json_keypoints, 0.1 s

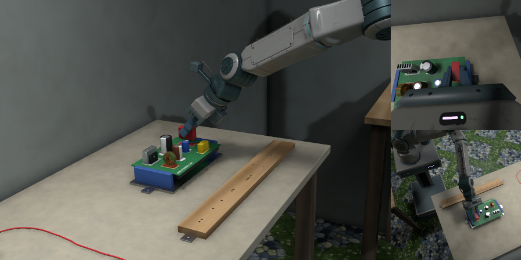R 677 309 76, 66 5 -75, 8 -100 0, 17. Camera -1 1240 490, 54 -77 -34, -83 -56 -4
{"arm": {"points": [597.1, 303.2, 165.6, 675.2, 327.5, 75.8, 678.0, 290.5, 75.9]}}

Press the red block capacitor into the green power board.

{"arm": {"points": [597.6, 302.6, 159.7, 676.3, 319.6, 70.2, 678.0, 299.4, 70.1]}}
